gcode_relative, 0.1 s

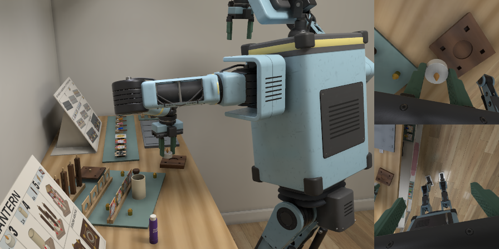R 417 -113 491, 0 0 -100, 0 -100 0, 110. L 354 308 73, 1 1 -100, -11 -99 -1, 35. Base. Camera -634 963 578, 76 -57 -31, -60 -80 1

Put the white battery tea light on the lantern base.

T2 G91 G1 X10.2 Y-15.7 Z-3.8 A0.0 B-0.2 C0.2 S1.3
